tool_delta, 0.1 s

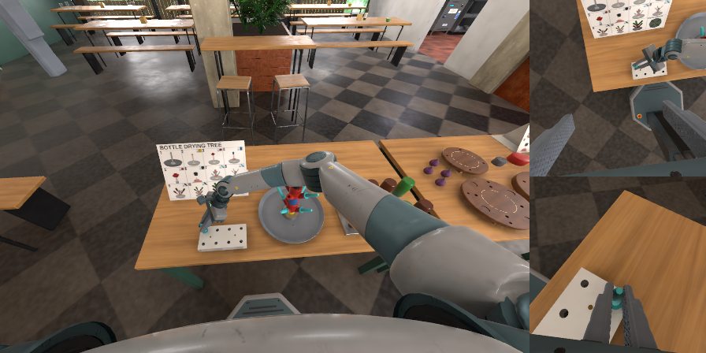R -273 744 326, -53 81 -26, -45 0 90, 14. L -383 97 289, 0 100 0, 100 0 7, 128. Base. Camera 819, 0 77 64, 100 0 0

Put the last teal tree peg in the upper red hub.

R511500485500500500486
